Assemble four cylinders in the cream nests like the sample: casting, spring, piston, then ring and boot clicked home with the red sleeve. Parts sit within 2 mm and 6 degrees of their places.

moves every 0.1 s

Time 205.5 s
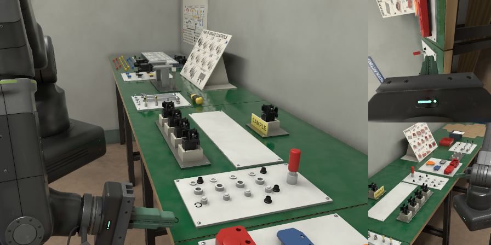C521 R495593371592530524471595492001e440483356

R509491508496500515500
R514496512496500515500
R518499514496499515500
R519501515496499515500
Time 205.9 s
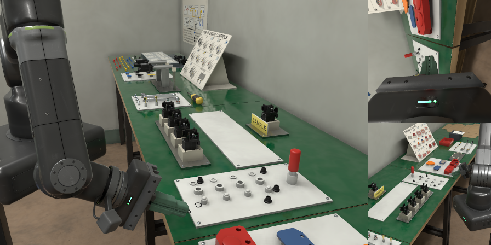C521 R502592375583551523450586487001e447469370

R519502516495500515500
R519503516495500514500
R519503517496500514500
R519502516496500515500
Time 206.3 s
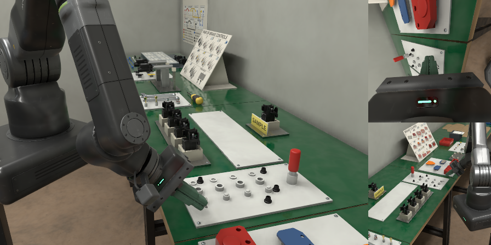C521 R511593382569570519433572482001e457460385

R518502515496500514500
R517502514496500513500
R512503510497500509500
R507504506498501505500
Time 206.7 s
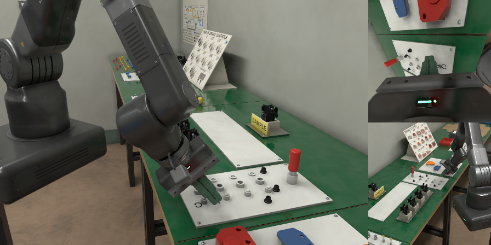C521 R517595387557581515422559479001e465456398

R503507503499501503500
R501509502
R499510501
R499508501
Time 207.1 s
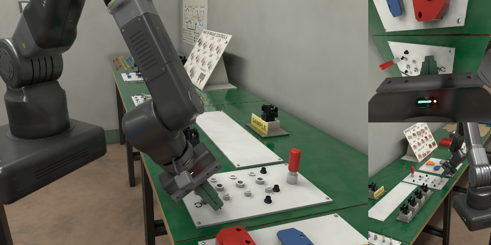C521 R518599387555582515421557479001e468459398

R499505501
R499501501500500500511
hold
hold
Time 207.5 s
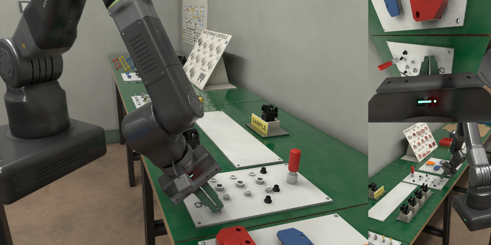C521 R518599387555582515421557479011e469460397

R500500501
hold
R498498500499500502500
R496497500499500504500
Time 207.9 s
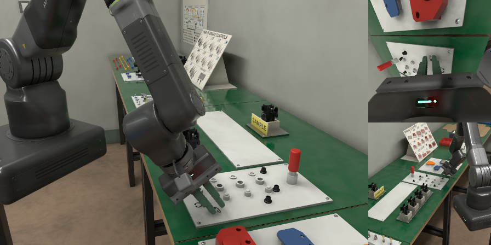C521 R517599387553583514420555478011e469459398

R495497500499500505500
R495497500498500506500
R496497500498500506500
R496496500498500505500
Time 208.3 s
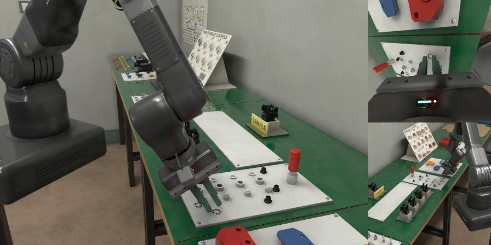C521 R515598386546588513415548477011e469457402

R497496500498500505500
R497495500498500505500
R497493500498500508500
R496490500497500511500
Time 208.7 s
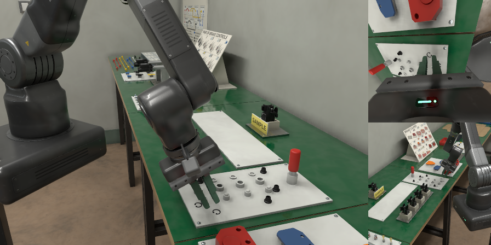C521 R514595386536593510411538476011e470455407

R496488500496500513500
R497489500496500513500
R500491501496500513500
R503494501496500514500
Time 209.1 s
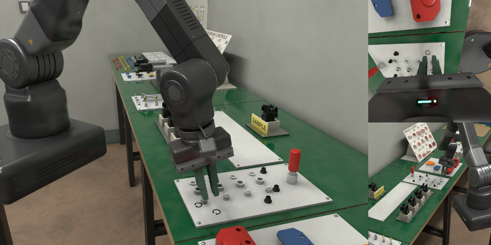C521 R514591386517598505405518474011e471452415

R506497502495500513500
R508499503495500512500
R507500503497500509500
R505500502499501505500
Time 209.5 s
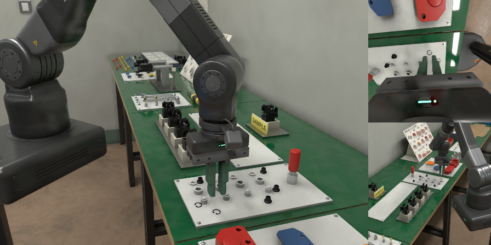C521 R517591387501600500404501474011e476455419

R501500501499500502500
hold
R499499501500500500500
R500499500
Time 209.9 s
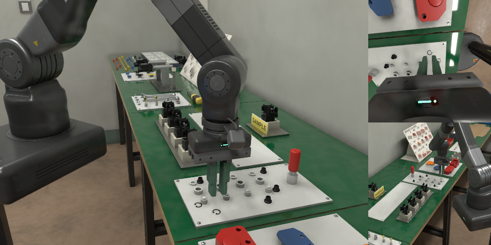C521 R517591387500600500403500474011e476455420

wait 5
R499500501
hold
R499500501
hold
hold
R499500501500493500511
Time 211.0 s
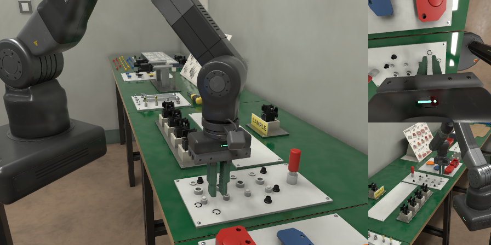C521 R517591387500600500403500474011e477455420

R499501501500485500500
R499503501500476500500
R499503500500469500500
R499503500500466500500
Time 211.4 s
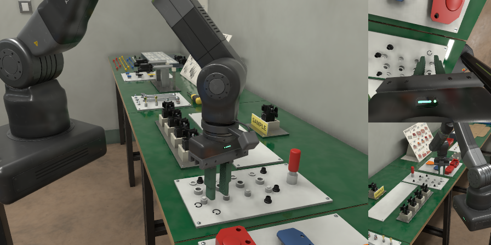C521 R517592387500600500418500443022e477456420

R499503501500465500500
R499504501500464500500
R499504501500464500500
R499504501500464500500
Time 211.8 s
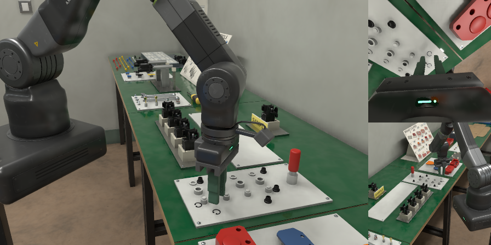C521 R517594387500600500460500408022e478457419

R500503501500464500500
R500503500500465500500
R499503500500468500500
R499502501500476500500
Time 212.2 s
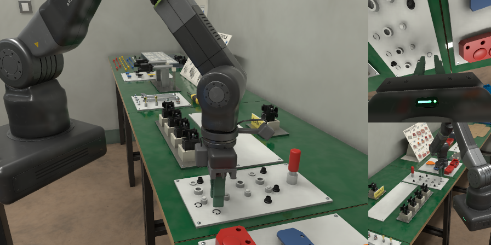C521 R517596387500600500511500401022e479458419

R499501501500484500500
R500501501500492500500
hold
hold
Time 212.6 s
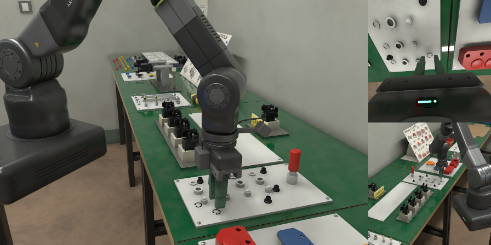C521 R517596387500600500526500403022e480459419

hold
hold
R499506500
R499512500
R500514500
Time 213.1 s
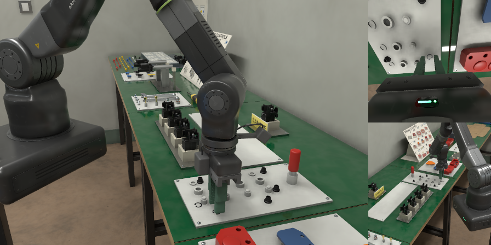C521 R517600387499600500526500403022e481461418

R500511500500499499500
R499506501
R499501500500500500500
R500500497
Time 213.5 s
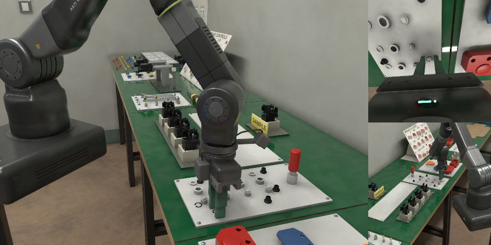C521 R517602387500600500526500404022e483463417

R501500493
R502500488
R504500485
R504500484
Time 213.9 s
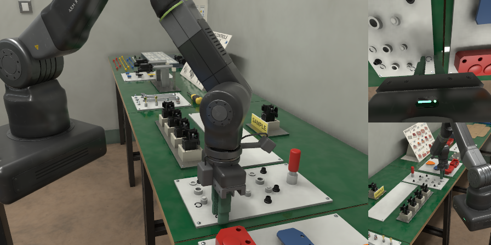C521 R519602382500600500526500404022e483464415

R504500484
R502500489
R501500494
hold
